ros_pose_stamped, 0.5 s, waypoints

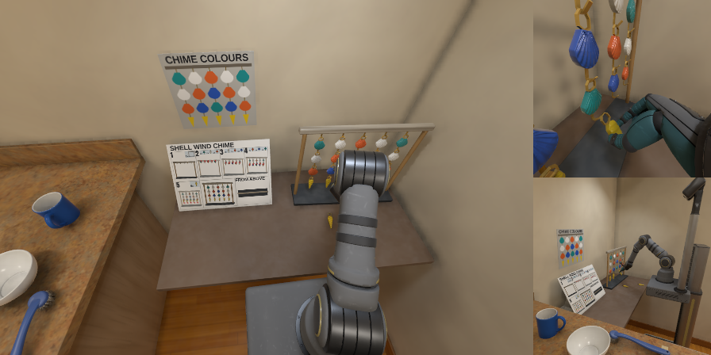R 543 -268 129, 65 -6 -76, -6 -100 2, 7, tips 13 25 105, 13 53 107, 5 37 58. Base. Head -7 49. Camera 18 149 820, 66 -8 -75, -12 -99 0
pose: {position: {x: 0.5429, y: -0.2683, z: 0.1287}, orientation: {x: 0.937, y: -0.023, z: 0.347, w: 0.021}}
gripper: {position: 0.0073}
thumb: {thumb_x: 0.0128, thumb_y: 0.0250, thumb_z: 0.1045}
index: {index_x: 0.0135, index_y: 0.0529, index_z: 0.1066}
middle: {middle_x: 0.0052, middle_y: 0.0368, middle_z: 0.0576}
base: {forward: 0.0000, left: 0.0000, turn_left: 0.000}
head: {pan: -0.118, tilt: 0.848}

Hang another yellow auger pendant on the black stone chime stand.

pose: {position: {x: 0.5535, y: -0.2709, z: 0.1221}, orientation: {x: 0.937, y: -0.042, z: 0.347, w: 0.028}}
gripper: {position: 0.0000}
thumb: {thumb_x: 0.0135, thumb_y: 0.0315, thumb_z: 0.1030}
index: {index_x: 0.0143, index_y: 0.0457, index_z: 0.1049}
middle: {middle_x: 0.0051, middle_y: 0.0368, middle_z: 0.0583}
base: {forward: -0.0001, left: 0.0007, turn_left: 0.000}
